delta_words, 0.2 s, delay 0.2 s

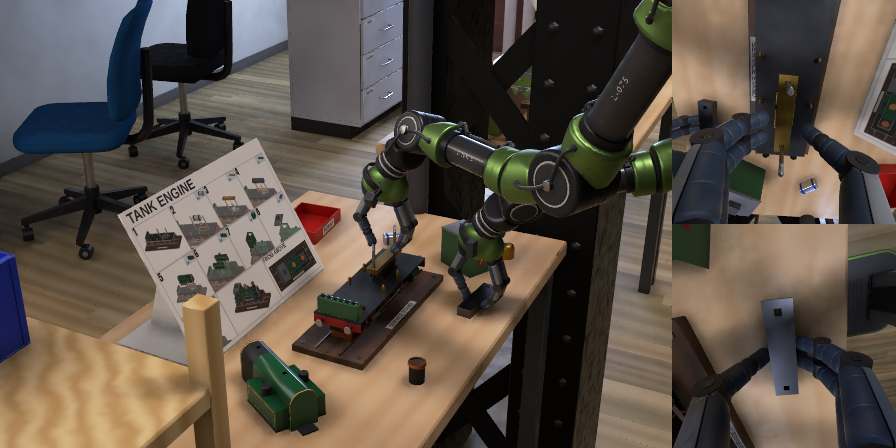R 255 887 1567, 0 100 0, 82 0 -57, 26, tips 0 -23 145, 12 20 146, -12 20 147. L 78 775 1583, 0 100 0, -88 0 48, 34, tips 0 27 146, 12 -25 147, -12 -25 147. Base. Camera 1756, -1 42 91, 100 2 0

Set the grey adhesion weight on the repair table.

R up 34 open 12t500494500i500506500m500507500 L down 26 away 1 open 1t500500500i500500500m500500500 B500500500
